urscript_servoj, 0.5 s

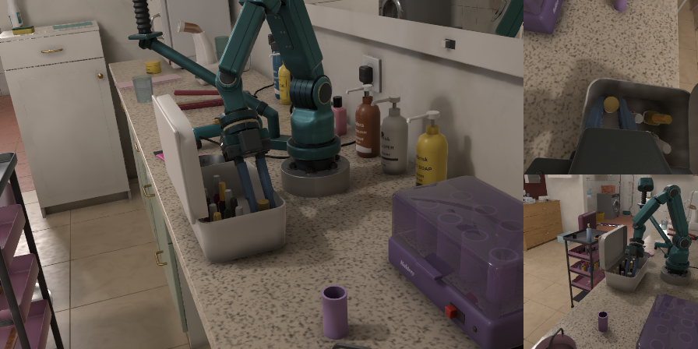R joints 15 16 125 53 36 -106, 268 15 66, 35 39 -85, 75 -66 0, 20. Camera 1022 440 484, -81 -45 -38, -46 89 -9
servoj([0.2657, 0.2707, 2.1774, 0.9188, 0.6364, -1.8541])
rq_move(192)

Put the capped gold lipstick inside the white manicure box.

servoj([0.2696, 0.2993, 2.1835, 0.9541, 0.6161, -1.9024])
rq_move(255)
